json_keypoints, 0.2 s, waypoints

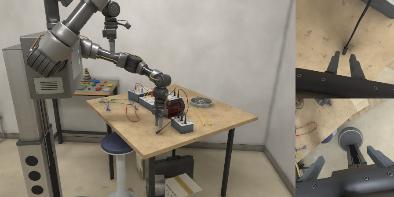R 311 55 524, 0 0 -100, 0 -100 0, 110. L 567 135 57, -6 -3 -100, 48 -88 0, 26. Base. Camera 366 -1183 709, 10 94 -34, 99 -10 0
{"right": {"points": [311.2, 55.3, 643.8, 311.3, 120.3, 523.8, 311.4, -9.7, 523.8]}, "left": {"points": [574.1, 139.2, 177.1, 578.3, 114.9, 57.4, 556.1, 155.7, 57.4]}, "base": [0.0, 0.0, 0.000]}

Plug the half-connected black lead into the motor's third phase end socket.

{"right": {"points": [311.7, 54.2, 643.7, 311.7, 119.3, 523.8, 311.8, -10.7, 523.7]}, "left": {"points": [569.4, 135.5, 148.2, 576.6, 113.6, 28.1, 556.2, 155.3, 28.3]}, "base": [0.2, 0.0, -0.001]}
